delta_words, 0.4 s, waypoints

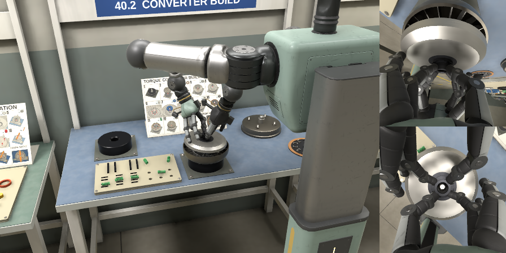R 69 687 1233, -36 91 22, 48 -2 88, 15, tips 0 -16 144, 23 78 145, 0 17 146, -23 78 145. L 38 684 1252, 45 84 -31, 50 5 87, 16, tips 0 16 144, 23 -79 144, 0 -18 147, -23 -78 145. Base. Camera 827, -1 47 88, 100 2 0

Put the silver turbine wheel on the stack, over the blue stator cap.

R left 6 down 22 away 5 cw 1 tipleft 1 close 15t500530483i500500500m500455470r500500500 L right 9 down 25 near 7 tipright 1 close 15t500471484i500499500m500546469r500500499 B500500500
